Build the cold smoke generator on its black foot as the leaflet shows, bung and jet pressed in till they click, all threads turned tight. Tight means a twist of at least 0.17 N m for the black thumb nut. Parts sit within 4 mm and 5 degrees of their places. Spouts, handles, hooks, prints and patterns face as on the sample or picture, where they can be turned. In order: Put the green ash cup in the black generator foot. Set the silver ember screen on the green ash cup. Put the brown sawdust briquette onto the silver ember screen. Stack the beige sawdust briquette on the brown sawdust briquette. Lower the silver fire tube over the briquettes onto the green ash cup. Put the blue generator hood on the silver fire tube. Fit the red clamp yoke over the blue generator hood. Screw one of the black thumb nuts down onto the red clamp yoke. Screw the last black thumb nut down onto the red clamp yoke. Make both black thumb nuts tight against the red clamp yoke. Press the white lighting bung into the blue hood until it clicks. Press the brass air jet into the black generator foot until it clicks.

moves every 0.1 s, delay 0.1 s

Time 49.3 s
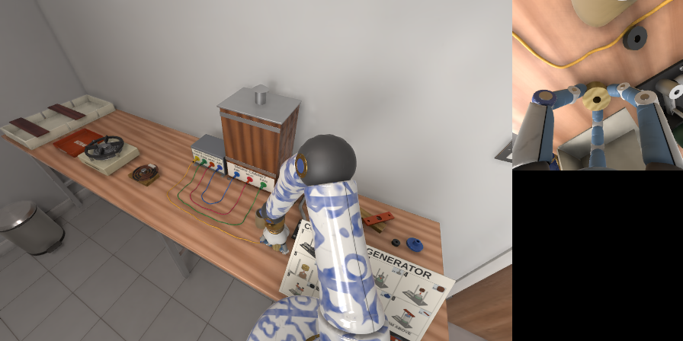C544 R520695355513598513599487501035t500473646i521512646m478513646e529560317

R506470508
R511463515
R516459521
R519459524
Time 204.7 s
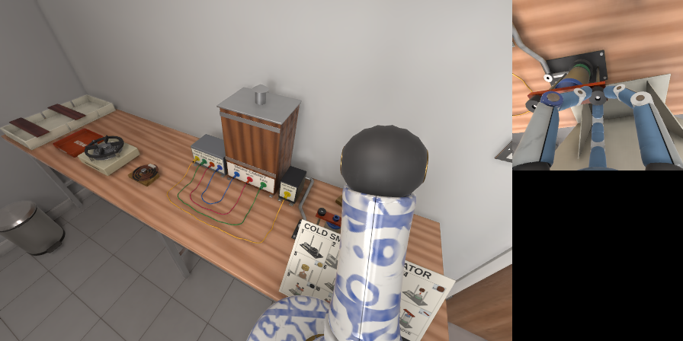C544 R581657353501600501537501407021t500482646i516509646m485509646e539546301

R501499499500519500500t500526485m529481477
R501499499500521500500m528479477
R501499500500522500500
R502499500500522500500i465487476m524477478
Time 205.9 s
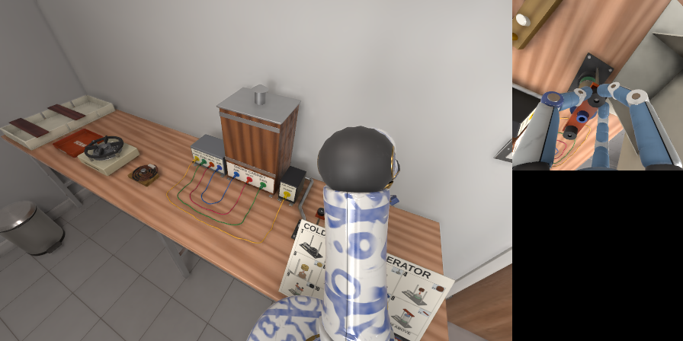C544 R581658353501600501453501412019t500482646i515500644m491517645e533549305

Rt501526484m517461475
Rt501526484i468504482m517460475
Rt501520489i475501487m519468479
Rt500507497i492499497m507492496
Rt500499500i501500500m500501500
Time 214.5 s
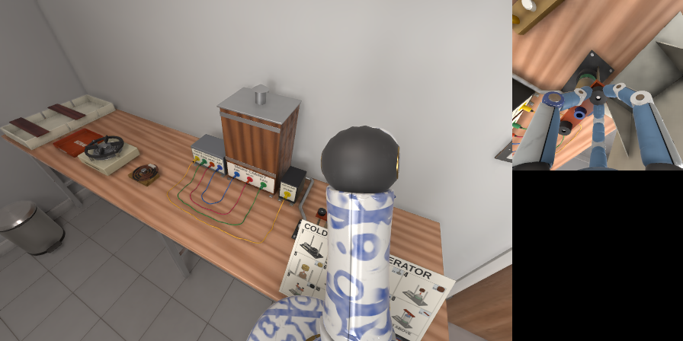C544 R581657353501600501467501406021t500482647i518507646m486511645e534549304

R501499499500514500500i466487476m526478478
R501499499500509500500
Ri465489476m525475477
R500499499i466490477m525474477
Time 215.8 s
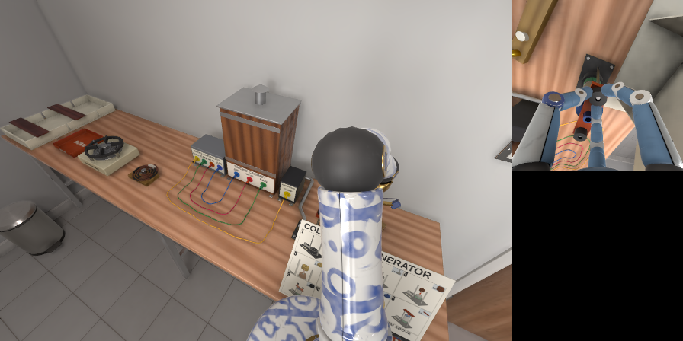C544 R581657353501600501439501421021t500483646i518505645m482508646e531550306

Rt501519490i472501486m519482486
Rt501522488i468499483m524480482
Rt501531480i459492471m533475470e496502502
R499499499500502500500t501532479i458491469m535475468
R499499499500504500500t501532479e493504504
R499499499500506500500t501531479e491505505
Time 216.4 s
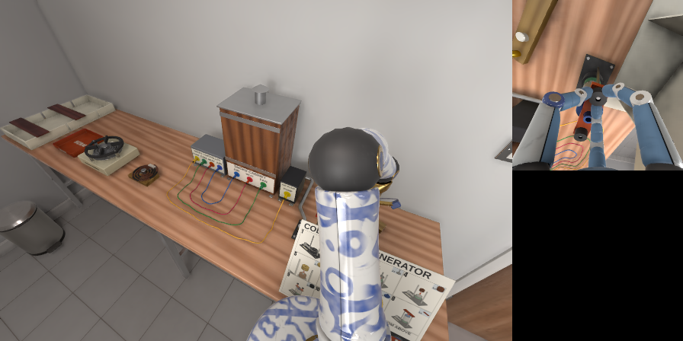C544 R581657353501600501439501421020t500484646i517507645m483508646e530550306

R499499499499508500500
R499499499500510500500e492505504
hold
hold
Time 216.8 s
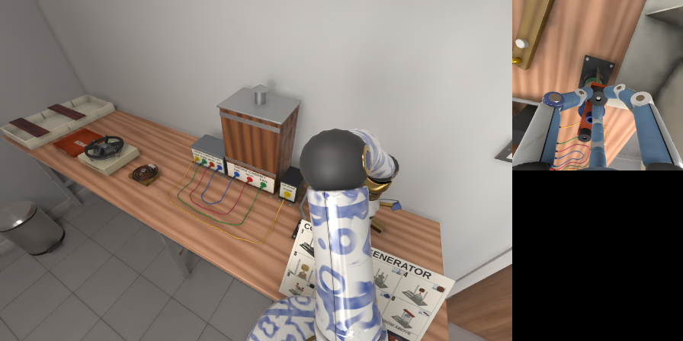C544 R581657353501600501431501428020t500484646i516509645m484510646e526553308

hold
Rt500517491i478491488m520485487
Rt500499500i499500500m501500500
Ri500501500m499500500
R500499499t500499500i500502500m498500500
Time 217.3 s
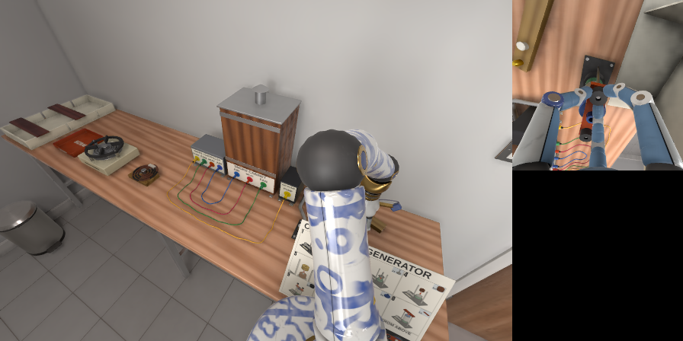C544 R581657353501600501430501429024t500481647i519508646m483511646e526553308

Rt500499500i500502500m498501500
Rt500499499i501502499m498501499
Rt500493499i505504500m494503500
Rt500492499m495502500
Rt500494500m497501501
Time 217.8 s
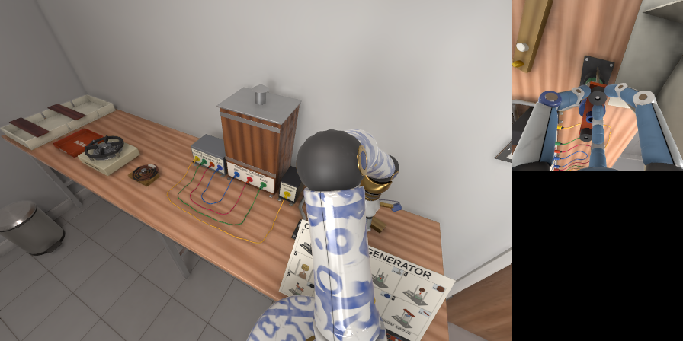C544 R581657353501600501430501429029t500478646i520511646m480512646e526553308

Rt500498501
hold
hold
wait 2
R500495500500498500500m499500500
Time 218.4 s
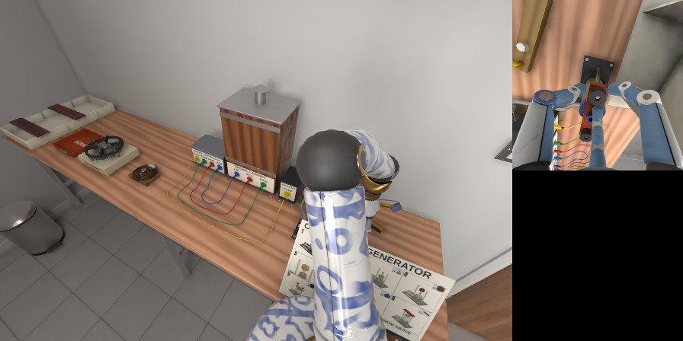C544 R581657353501600501429501429038t500473647i524513646m477513647e526553308

R500490500500494500500e496499498
R496486502500490500500e492499497
R491483505499486500500e492497493
R483485509499483500500
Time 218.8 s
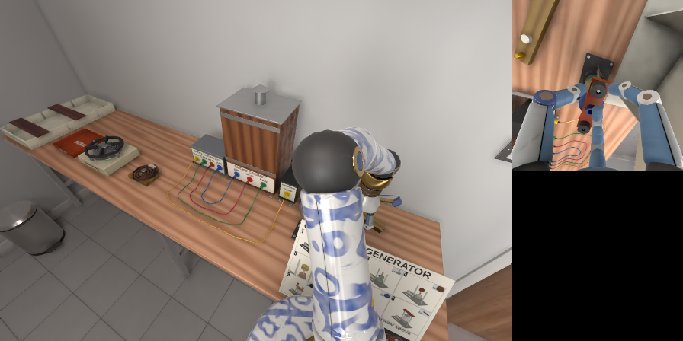C544 R580653354501600501438501422038t500473647i524513646m477513647e525552307

R476490513500481500500
R471496516500479500500
R471499516500479500500
R471503516500480501500
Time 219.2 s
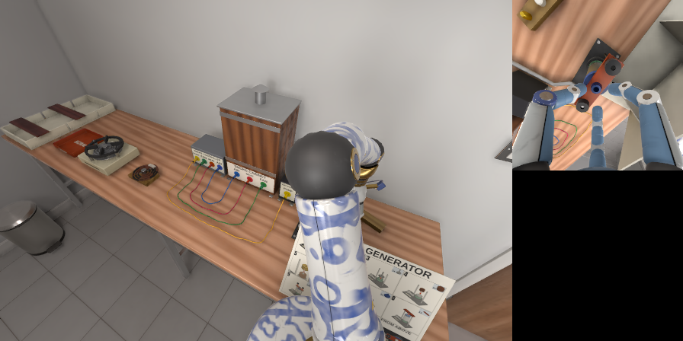C544 R569649359501600500463501407038t500473647i524513646m476513647e522550304

R473507514500480501500
R480513510500482500500
R488517506500485500500
R495515503500488501500
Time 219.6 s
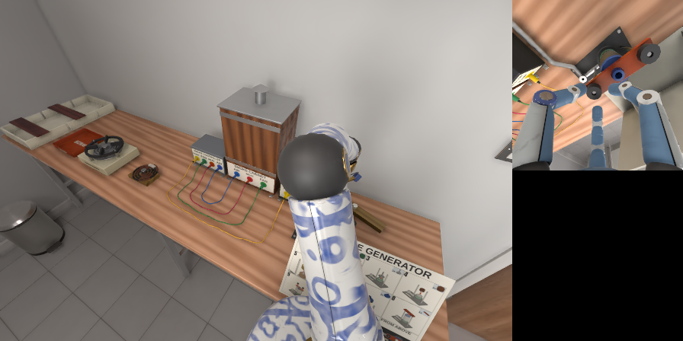C544 R559653365501600500490500400039t500473647i524513646m476513647e519551304

R498511501500492501500t500504500i498499501m503499500
R500506500501496500500t500506500i496498501m505498500
Ri496498500
Rt500506500i495497500m505497500
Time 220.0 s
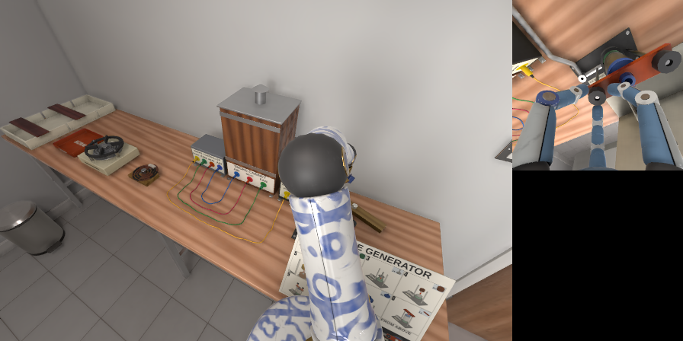C544 R558657365501600500501500400032t500477647i522512647m479512647e520553307

Rt500506500i495497500m505497500
Rt500501500i495497500m505497500
Rt500500499i495497499m501499499
Rt500509497i491495496m509495496
Rt500522489i477487485m524486485
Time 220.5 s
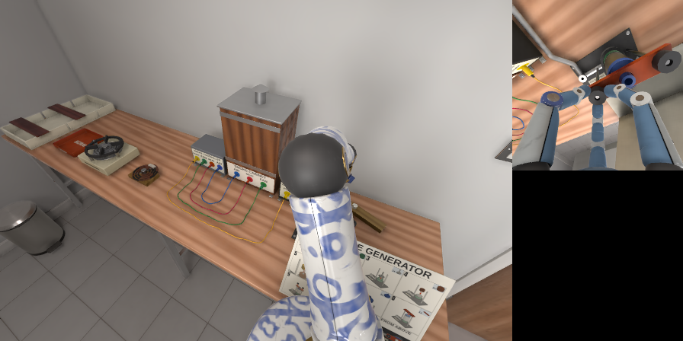C544 R558657365501600501501501400023t500480647i517509647m483510647e520553306

Rt500528485i471484479m530483479
hold
Rt500525486m528482479
Rt500528484i469482476m531480476
Rt500530481i466481472m534478471
Rt500533478i463479467m537477467
R501499499500501500500
R501499499500505500500i463480468m536477467
R501499499500510500500
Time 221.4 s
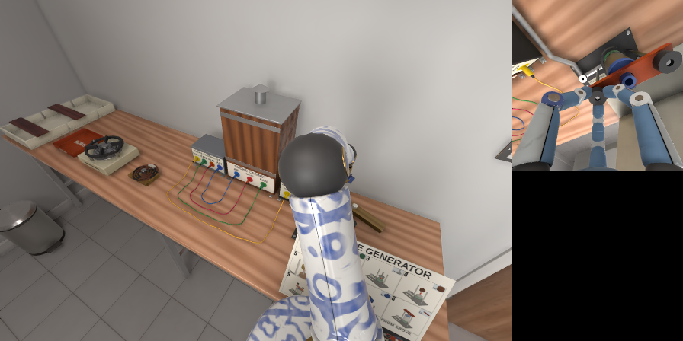C544 R558657365500600501500501400020t500482646i516508646m485510646e520553306

R501499499499512500500
R501499499499512500500
R501499499500512500500i461482468m534474468
R501499499500512500500
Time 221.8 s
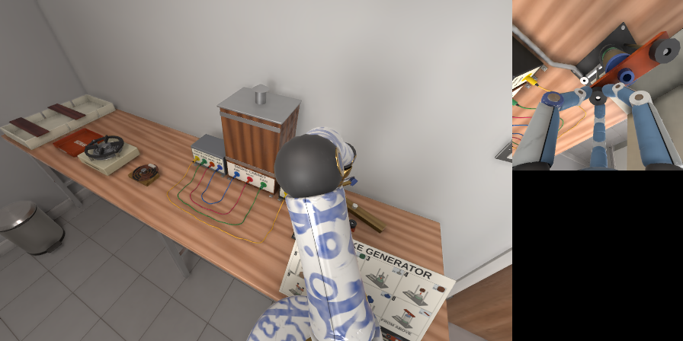C544 R558657365500600500484500401020t500482646i517506646m487512646e518554307

R501499499500508500500
Ri461485469m533471468
hold
Rt500532479i460486469m532470468
Rt500530481i462488472m530470471
R500499499500504500500t500527484i465491476m526471475
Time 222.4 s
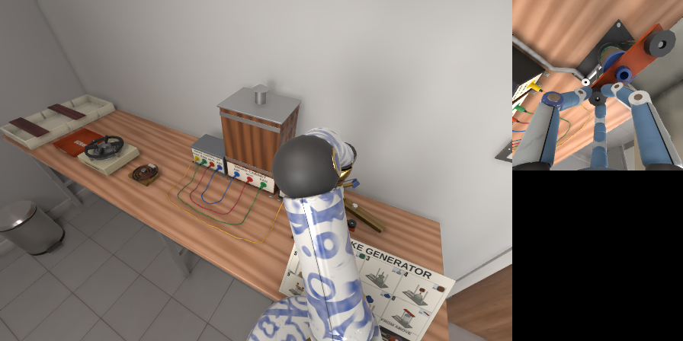C544 R558657365500600500475500403020t500482646i517505646m487513646e518554307

R500499499500508500500t500525486i467493479m523472478
R500499500500510500500t500523487i469495481m521472480
R500499500500509500500t500522488i470496483m519472481
R500499500500506500500t501521489i471498484m518471482
